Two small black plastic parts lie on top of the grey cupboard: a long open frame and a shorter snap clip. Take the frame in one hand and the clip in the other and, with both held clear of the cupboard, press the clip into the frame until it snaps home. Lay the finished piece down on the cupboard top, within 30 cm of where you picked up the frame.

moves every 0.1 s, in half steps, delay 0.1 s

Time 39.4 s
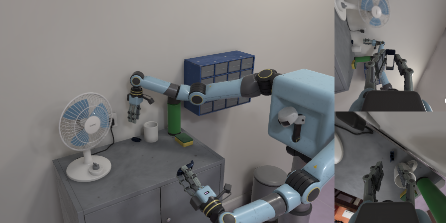C524 R455683638489599501543504590040e538644630 L512660483446464576514407466025e615672474

R503544501e499550503 L500542500e500550500
R500544500e498550501 L502544499e500552500
R500542500e498548501 L503544501e501552502
R502540499e498548501 L503542501e501550502
R502540499e499548503 L500538500e500548500
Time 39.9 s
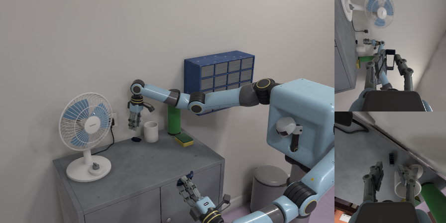C524 R455694639489599501543504590040e538657631 L512671483446464576514407466025e615685474

R500536500e496546502 L500536500e500550500
R501528502e496542502 L500528500e501552502
R503518501e496532502 L503520501e501538502
R503510501e499518503 L503510501e500520500
hold
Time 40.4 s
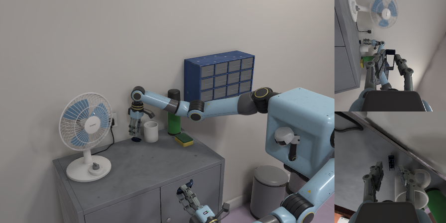C524 R455703638489599501543504590040e537668631 L512680483445464576514407466025e615697474

hold
R500504500
R499516503503498494500
R498528505502498487500
R499532503501498490500
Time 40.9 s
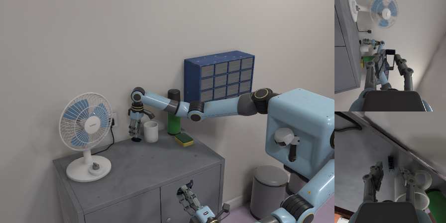C524 R455704639491600502543503590040e537668630 L512680483446464576514407466025e615698475

R501528502
R501520502
R501514502
R500508500
hold
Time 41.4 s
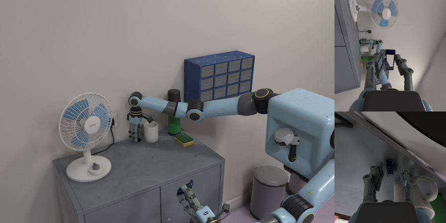C524 R455711639495600502542500591040e536666628 L512680483446464576514407466025e615698475

hold
hold
R500500500500500500461
hold
hold
hold
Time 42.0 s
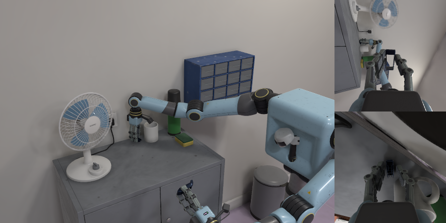C524 R454711640495600502542500591027e535666628 L512680483446464576514407466025e615698475

hold
hold
hold
hold
R499474494500498500500
R494452480497496504500
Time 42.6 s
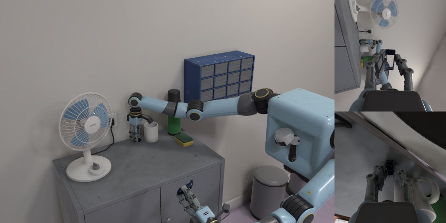C524 R454711639495600502542500591019e535666628 L512680483446464576514407466025e615698475

R485442451494490510500
R478452421489484517500
R474468393485478522500
R479486380482476521500
R487498371479474520500
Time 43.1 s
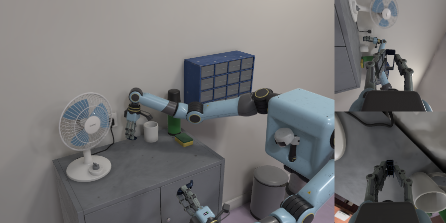C524 R449699621482598493529512595019e535667624 L512680483446464576514407466025e615698475

R495504369476474519500
R509508368475474516500
R518506370473476512500
R528502371471476509500
R536500374469476505500
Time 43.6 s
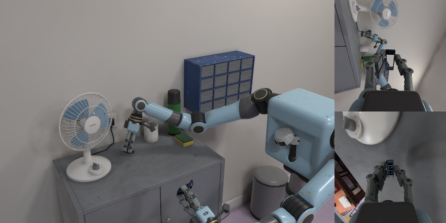C524 R451700584473590465503537593019e539681617 L512680483446464576514407466025e615698475

R546492378468476499500
R553484379466478491500
R556472381465478482500
R559464386468476474500
R563460389470474473500
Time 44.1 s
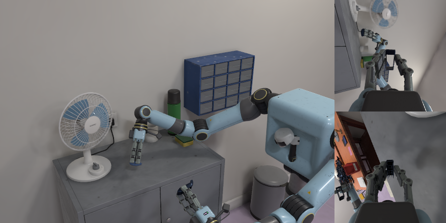C524 R464696553491577437491562578019e540684608 L512680483446464576514407466025e615698475

R566460390472472477500
R567460392471472479500
R568458393472472481500
R572458398473472483500
R576456400474470482500
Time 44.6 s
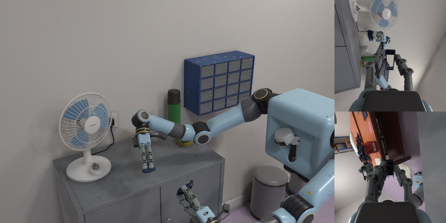C524 R479686528518561423487579560019e539682596 L512680483446464576514407466025e615698475

R579458403475472484500
R579462403476474485500
R577470411480476488500
R569478422483480489500
R557488437489486492500
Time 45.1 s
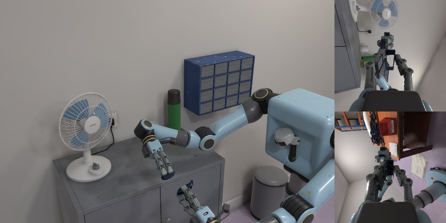C524 R501677501545540420486591538019e543681578 L512680483446464576514407466025e615698475

R542498452493492495500
R530504463
R521506475497498499500
R513502486
hold
